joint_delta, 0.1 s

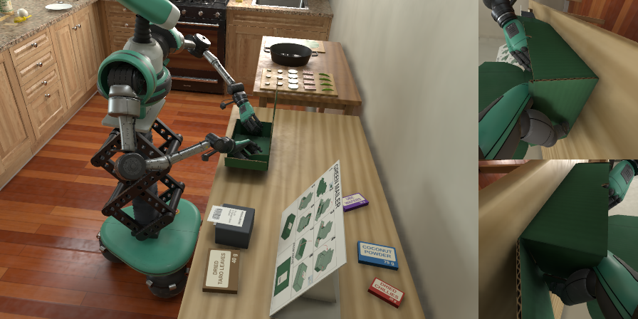R joints 11 39 -32 115 27 -37 -56, 498 -112 24, 77 -13 -63, 15 99 -3, 0, tips 14 37 124, 21 49 125, 3 49 124, -12 50 121, -28 86 110. L joints 58 64 -83 111 67 -17 -59, 492 141 32, 68 -4 -73, 5 100 -1, 9, tips 19 -37 123, 21 -61 125, 4 -60 125, -12 -60 121, -28 -61 109. Torso joints 269. Base. Camera 518 -1400 935, -5 82 -57, 99 10 5

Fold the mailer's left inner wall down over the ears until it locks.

R483497497478481542490501t507536480i498480490m502491495r501496499l500501500 L478508506500466536496491t501466482i499519493m500509496r500504499l500502499 T499 B500500500
